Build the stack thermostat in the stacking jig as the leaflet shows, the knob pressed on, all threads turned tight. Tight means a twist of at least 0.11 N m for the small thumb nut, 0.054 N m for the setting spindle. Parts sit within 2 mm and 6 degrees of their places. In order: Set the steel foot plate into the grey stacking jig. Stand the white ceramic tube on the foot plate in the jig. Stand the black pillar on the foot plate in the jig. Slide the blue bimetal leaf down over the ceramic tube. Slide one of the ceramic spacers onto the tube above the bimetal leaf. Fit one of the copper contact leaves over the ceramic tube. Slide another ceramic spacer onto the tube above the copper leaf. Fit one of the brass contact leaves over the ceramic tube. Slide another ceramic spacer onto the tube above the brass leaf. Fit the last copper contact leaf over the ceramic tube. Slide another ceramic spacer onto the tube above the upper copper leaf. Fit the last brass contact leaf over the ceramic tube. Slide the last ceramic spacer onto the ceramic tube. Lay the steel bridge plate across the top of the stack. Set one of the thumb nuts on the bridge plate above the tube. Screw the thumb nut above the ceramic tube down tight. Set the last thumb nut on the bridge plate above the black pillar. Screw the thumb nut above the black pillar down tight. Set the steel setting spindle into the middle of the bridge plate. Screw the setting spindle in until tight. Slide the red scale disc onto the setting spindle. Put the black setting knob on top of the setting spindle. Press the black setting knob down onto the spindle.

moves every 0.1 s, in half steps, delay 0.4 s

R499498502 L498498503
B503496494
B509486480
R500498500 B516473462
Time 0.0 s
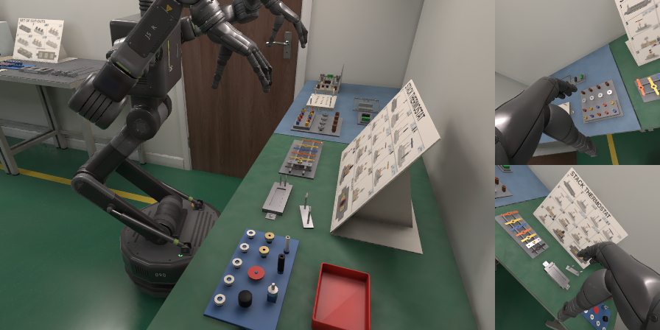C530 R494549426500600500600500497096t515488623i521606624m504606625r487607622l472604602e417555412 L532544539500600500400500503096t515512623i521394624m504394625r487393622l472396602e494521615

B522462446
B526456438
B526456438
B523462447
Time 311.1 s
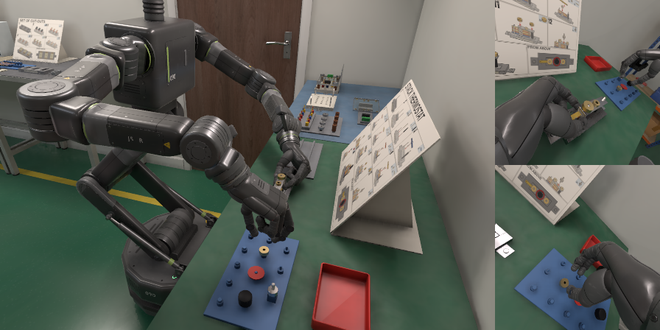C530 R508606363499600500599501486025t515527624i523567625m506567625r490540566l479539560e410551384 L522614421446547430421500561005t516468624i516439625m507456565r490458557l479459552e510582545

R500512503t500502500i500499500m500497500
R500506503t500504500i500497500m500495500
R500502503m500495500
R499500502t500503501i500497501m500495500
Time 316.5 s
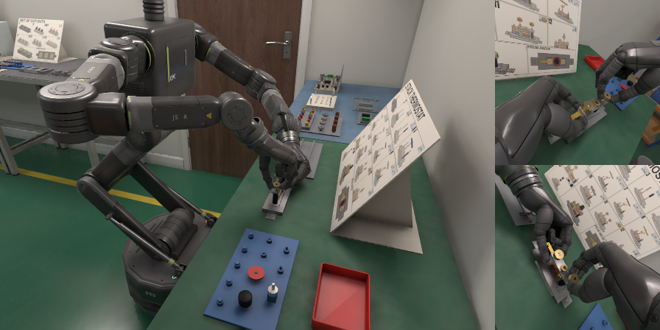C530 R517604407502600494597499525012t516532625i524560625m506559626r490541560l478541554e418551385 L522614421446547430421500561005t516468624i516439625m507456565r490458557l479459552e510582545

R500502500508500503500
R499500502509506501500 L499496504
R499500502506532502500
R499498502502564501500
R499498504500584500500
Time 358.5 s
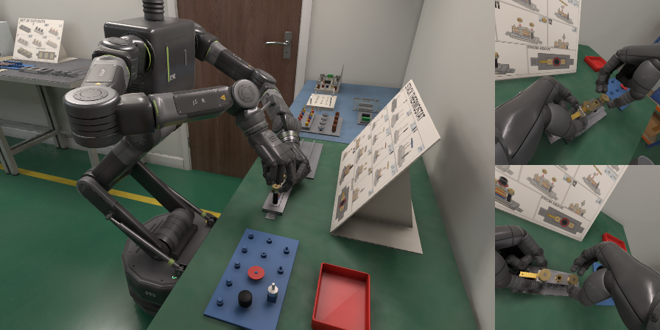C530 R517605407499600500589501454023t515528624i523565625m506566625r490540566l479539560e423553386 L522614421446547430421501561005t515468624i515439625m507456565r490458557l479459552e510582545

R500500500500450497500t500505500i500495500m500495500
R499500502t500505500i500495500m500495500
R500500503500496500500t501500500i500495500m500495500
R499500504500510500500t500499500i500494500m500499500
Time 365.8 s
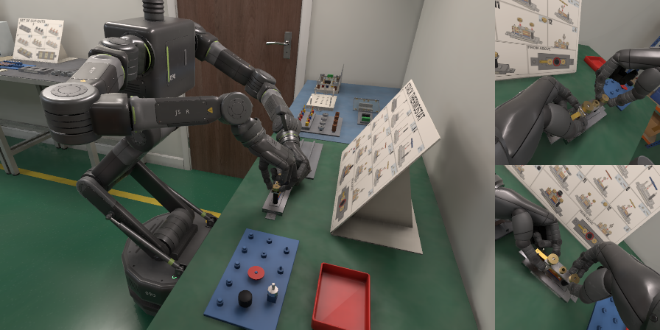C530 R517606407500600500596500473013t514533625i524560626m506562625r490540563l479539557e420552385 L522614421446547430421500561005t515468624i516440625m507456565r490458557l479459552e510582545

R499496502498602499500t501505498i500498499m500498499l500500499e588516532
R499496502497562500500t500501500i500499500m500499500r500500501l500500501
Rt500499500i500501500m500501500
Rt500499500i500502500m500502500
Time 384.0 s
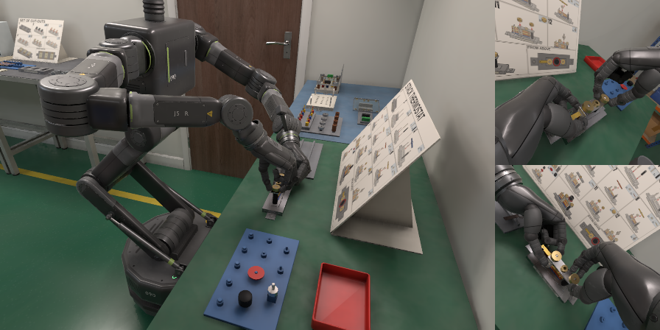C530 R517606407500600500600500507017t514531625i524565625m506560626r490540566l479539560e418548384 L522614421446547430421500561005t516468625i516439625m507456565r490457557l479459552e510582546

R499498504499526502500t502515495i499492497m500492496r500500497l501501497
R498498506499544502500t502518494i499491497m499491496r500500497
R501498506500556500500t503521493i499490497m499489495l500500498
R501496506501560498500t504523491i498490497m499487494r500500497l500500498
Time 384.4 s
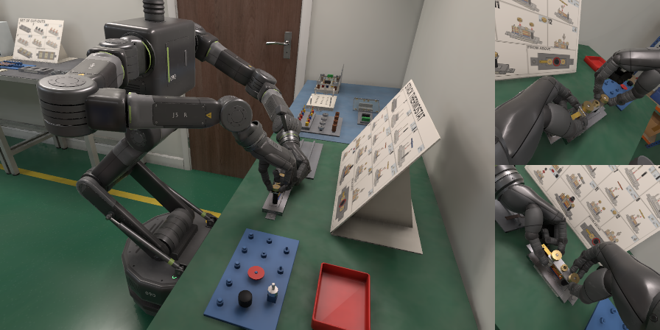C530 R517606407500600501600500507013t514533624i524563625m506560625r490540564l479539558e418548384 L522614421446547430421500561005t516468625i516439625m507456565r490457557l479459552e510582546

R501496506500560500500t506525490i498490497m499486493l500500498
R501498506500558500500t508525490m499485493r500501497l500501498e535498506
R501498506500558500500t510525490l500501498
R499498504498552499500t512525490i499493497m500483492r500501498l500501498
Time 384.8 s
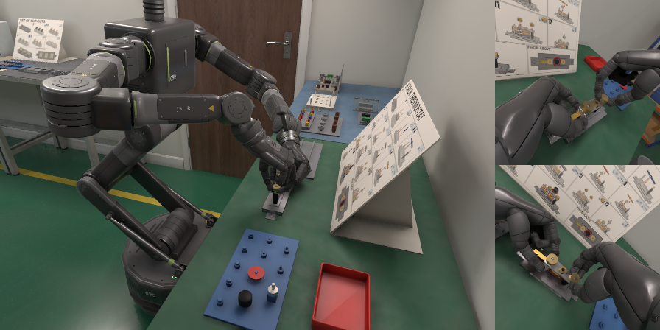C530 R517606407500600501597500474010t511534624i524560624m506560625r490540560l479540555e420548385 L522614421446547430421500561005t516468625i516439625m507456565r490457557l479459552e510582546

R500498503499534502500
R500498503499516502500m498481490r500501499
hold
hold
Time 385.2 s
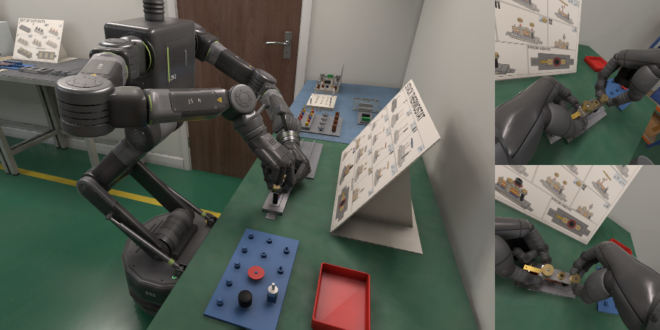C530 R517606408501600501581500441010t510535623i523558624m507562626r490541557l478541552e426548386 L522614421446547430421501561005t516468625i516439625m507456565r490457557l479459552e510582546

Rt510523491i498495498m501482491r500501499
R497496500502494501500t505510497i499498499m502491496
R497494500502458501500t500499500i501500500m501500500r500499500
R496494499502420501500i501500500m500501500r500499501
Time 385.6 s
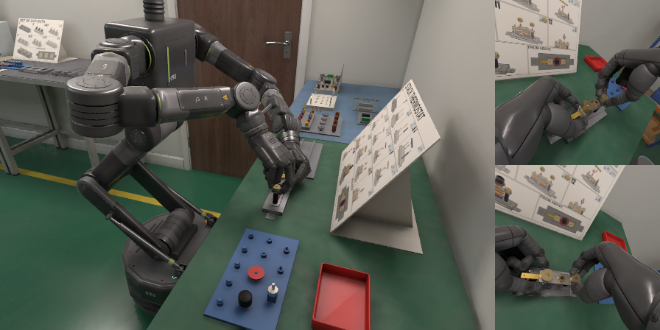C530 R517606408500600500577500436010t510535623i524557624m503563627r490542556l478541551e428549386 L522614421446547430421500561005t516468625i516439625m507456565r490457557l479459552e510582546

R497494498500400500500t500498500i500501500m500502500e443488491
R497498498500402500500t500496500i499503500m500504500
R500498500500422497500t505499501i499503501m502493499r500499509l501498508
R500500503500454497500t505499501i500503501m502493499
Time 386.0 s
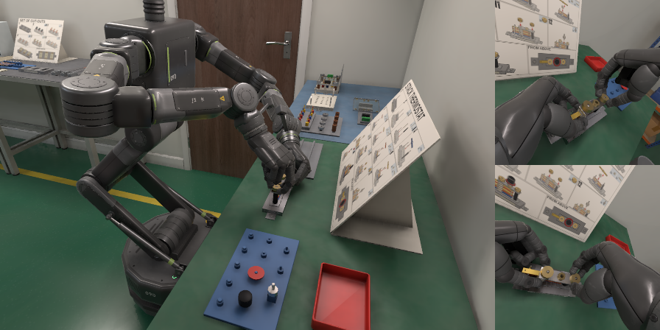C530 R517606407499600501590501456012t510534623i524559624m504563627r490542556l478541551e423548385 L522614421446547430421500561005t516468625i516439625m507456565r490457557l479459552e510582545

R500500503i500503501m501493499
Rt501504499i500499500m500498499
Rt501513497i499495499m500496498r500500499l500500499
R498498503t501515496i499494498m500495497r500500497l500500497
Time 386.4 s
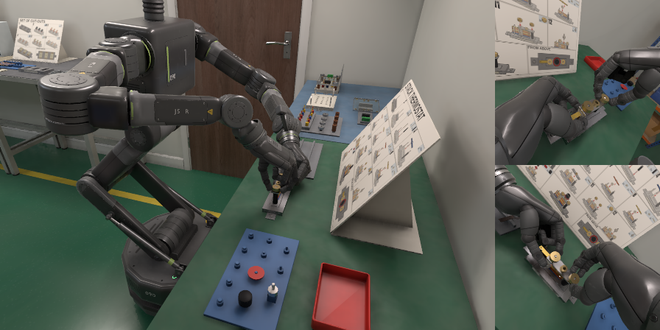C530 R517606407500600500600500506016t514531624i524563625m506560626r490540564l479539558e418547384 L522614421446547430421500561005t516468625i516439625m507456565r490457557l479459552e510582545

R498498503500510500500t501514496i499494498m500494497
R499498504502530501500t502516494i499492497m500492496r500500497l501500497
R499498504500548500500t502518493i499491497m499491496r500500497e507494500
R501496506500558500500t503521492i499490497m499489495l501501498
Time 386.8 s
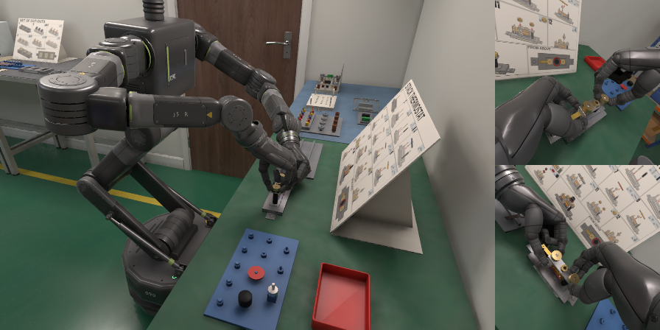C530 R517606407500600500600500507014t514533624i524563625m506559626r490541565l479539558e418547384 L522614421446547430421500561005t516468625i516439625m507456565r490457557l479459552e510582545

R501496506498558499500t505523491m499487494r499500497l500500498
R501496506500560500500t506525490i498491497m499486493l500500498 Lt502493498i500505498
R501498506500560500500t508525490m499485493r500501497l500500498
R501498506500560500500l500501498
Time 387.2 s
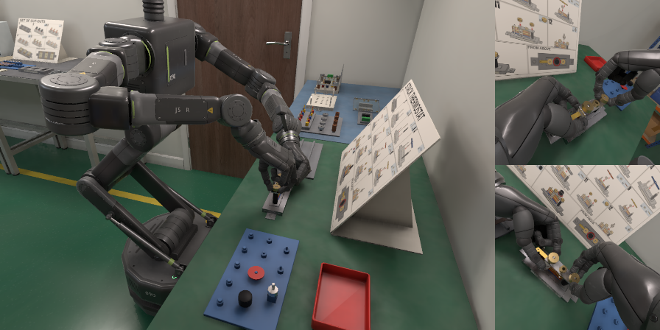C530 R517606407500600501598500482011t512534623i524560624m506560626r491541560l479540555e419547385 L522614421446547430421500561005t516468625i516439625m507456565r490457557l479459552e510582546

R499498504499550502500t511525490m500483491
R499498502499530502500
Rt511524490i499494498m499481490r499501499l500501499
hold
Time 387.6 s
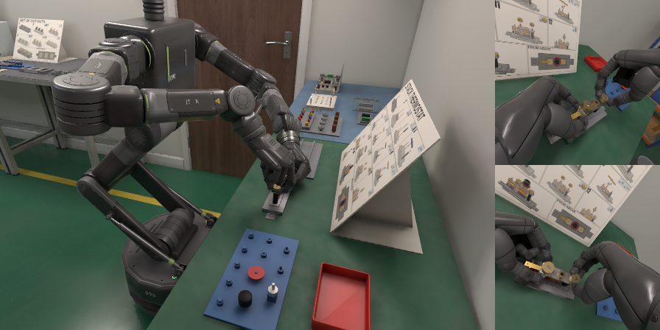C530 R517606407501600501584500446010t509535623i523558624m506562626r490541557l479540552e425548386 L522614421446547430421500561005t517468624i516439625m507456565r490457557l479459552e510582545

hold
Rt506514496i499497499m498488495
R498496503502494501500t500501500i500499500m500499500 Lt500493499
R497496500502458501500t500499500i500501500m500501500
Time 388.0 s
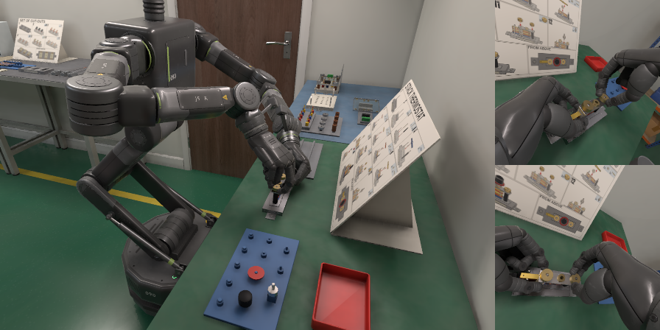C530 R517606407501600500577500436010t510535623i523558624m507563626r490542556l478542551e428548386 L522614421446547430421501561005t517468624i516439625m507456565r490457557l479459552e510582545

R496494499502420501500t500499500i500502500m501502500e444488489
R497494498500402500500t501499500i500502500m501503500
R498496499500406500500t500498500i500502500m500503500e460486494
R500498500500422497500t506499501i500502501m499492499r500498510l501497509
R500498503500454497500i500502501m499492499
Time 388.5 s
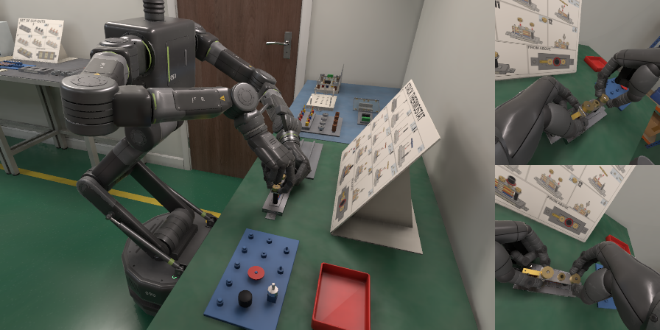C530 R517606408499600501586501449014t509533623i524559624m507564627r490542556l478542551e426548386 L522614421446547430421500561006t516469625i516440625m507456565r490457557l479459552e510582545

R500498503t504499501m499492499
Rt501503499i500499499m499497498
Rt501512496i499495498m499495497r500500498l500501498
Rt501515496i499494499m500494497r500500497l501500497
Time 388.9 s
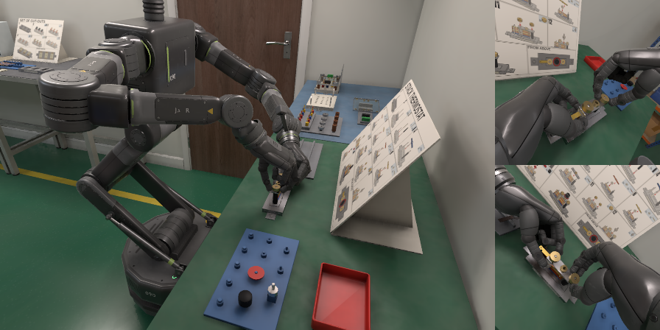C530 R517606407499600500600501503016t513531624i524563625m507562626r490540562l479539556e419546385 L522614421446547430421500561006t516468625i516440625m507456565r490457557l479459552e510582545

R498498503500508500500i499495499r500500497l501500497
R498498503500528500500t502515495i499494498m500492496r500500497l501501497
R499498504500546500500t502518494i499493498m499490496r500500497l501500497
R499498504500556500500t503521492i499492497m499488494r500500497l500500498
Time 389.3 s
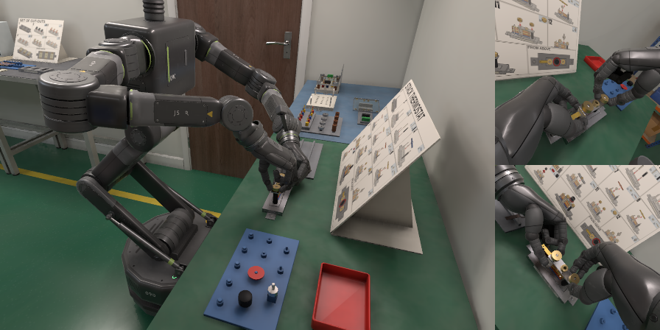C530 R517606407500600500600500507013t514533624i523561624m506559625r490540565l479539558e418546384 L522614421446547430421500561006t516468625i516440625m507456565r490457557l479459552e510582545

R499498504500558500500t505523491i499491497m499487494r500501497l500500498
R501498506500560500500t507525490i498491497m498485493r500501497l500501498e529496504
R501498506500560500500
R501498506500558500500t509525490r500501498l500501499
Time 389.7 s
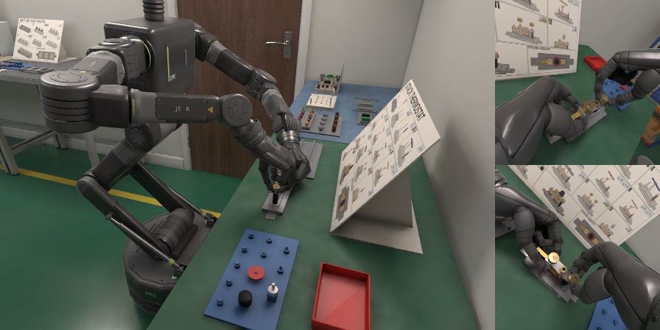C530 R517606407500600500598500483011t511534623i523559624m507560626r490540560l479539554e419546385 L522614421446547430421501561006t516468625i516440625m507456565r490457557l479459552e510582546

R500498503500552500500t512525490m500484492l500501499
R499498502499532502500 Lt500492498
Rm500481491r500501499l500501499
hold
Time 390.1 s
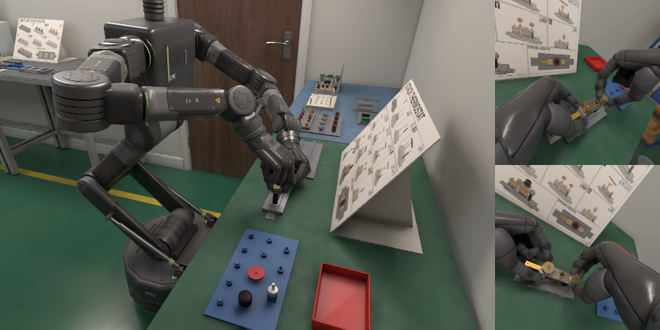C530 R517606407501600501585500447010t507534623i523558624m505561626r490541557l479540552e425546385 L522614421446547430421501561006t516468625i516439625m507456565r490457557l479459552e510582545

hold
Rt508522492i499494498m498484492r500501500
Rt503509497i500498499m499493497
Rt500499500i500501500m500501500r500499500
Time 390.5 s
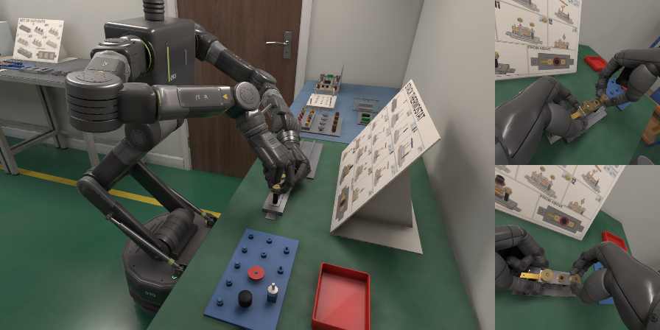C530 R517606407500600500577500436011t511534623i523558624m508562627r490542556l478542551e429546386 L522614421446547430421501561005t516468625i516439625m507456565r490457557l479459552e510582545

R499496502t500499500m500501500r500499500
R499490502t500499500i499502500m500502500
R500482503t501498500i500502500m500503500
R500470503t501496500i500504500m500505500l500500501
R500462503t502496500i500506500m500503499r500498503l500499501
R499462502t503497501i500504501m499501499r500499506l501498505
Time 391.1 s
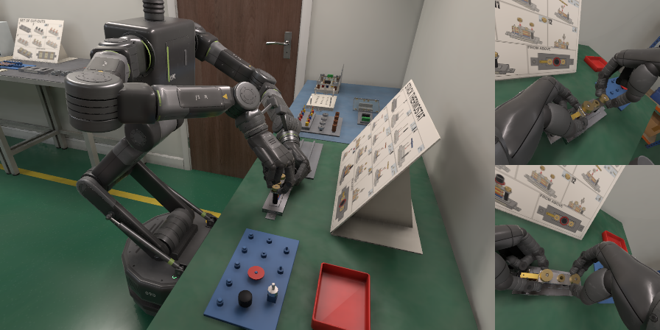C530 R517606407500600500577500436014t510532624i523559624m507564626r490542556l478542551e429546386 L522614421446547430421501561005t516468625i516439625m507456565r490457557l479459552e510582545

R498470503m499499499r500499505l500499504
R498480503l500499502
Rt501500500r500500502l501498503
Rt501500500i500501500r500500502l501499503
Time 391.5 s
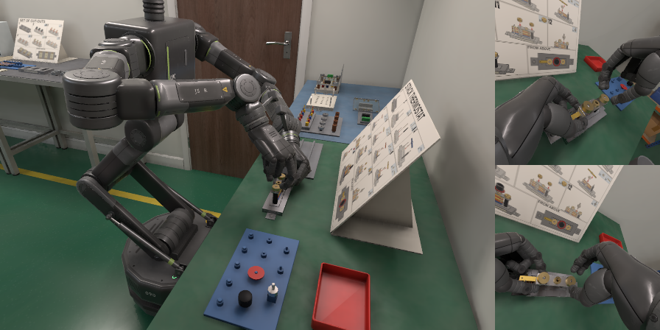C530 R517600407500600500577500436024t513528624i523566625m507568626r490540559l478540553e428545386 L522614421446547430421501561005t516468625i516439625m507456565r490457557l479459552e510582545

Rr500500502l501499502
Rr500500502l500500501
Rt500499500i500502501m500499500l500500501
Rt500491502i499511503m499492496
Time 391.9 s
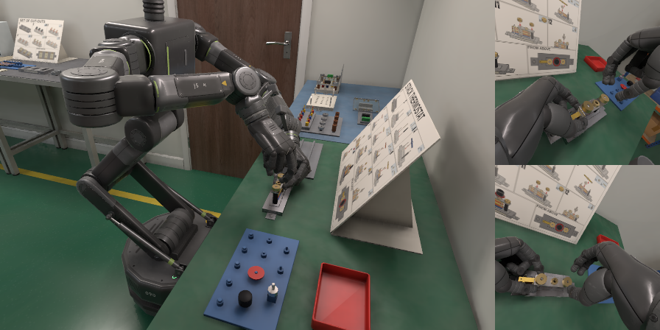C530 R517598408500600500577500436024t514527624i523566625m506567625r490540564l479538558e428544386 L522614421446547430421500561005t516468625i516439625m507456565r490457557l479459552e510582545

Rt500477502i497525502m499481478
R499498502t500467499i494532498m499480462r500500501
Rt501471496i494526495m498488460l500501501
Ri494515496m500495477
Ri498505498m501500490
Ri499501500m501500495
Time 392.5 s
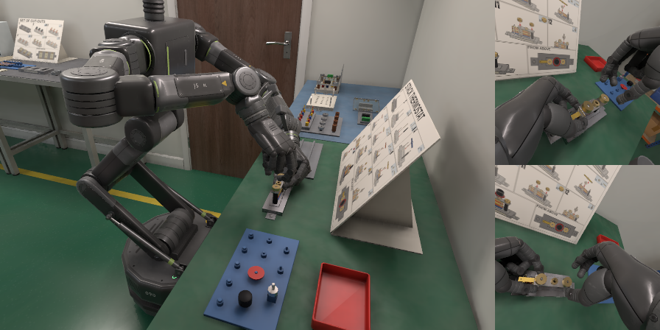C530 R517598408500600500577500436042t514511627i522585628m507551610r490540565l479538559e428544386 L522614421446547430421500561005t516468625i516439625m507456565r490457557l479459552e510582545

Rt500499500i499500500
hold
Rt499506502i499499501
R500498497t500514502i500493502
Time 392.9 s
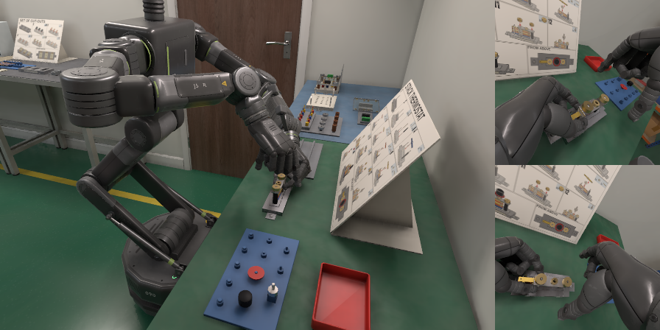C530 R517598408500600500577500436071t515488623i516604624m505544577r490540566l479539560e428544386 L522614421446547430421500561005t516468625i516439625m507456565r490457557l479459552e510582545

R498498489500498500500t500516501i500488501
R495498472500494500500t500512500i500485501
R494496456501490498500t500510500i500489500
R494496436500486500500t500512500i500489500
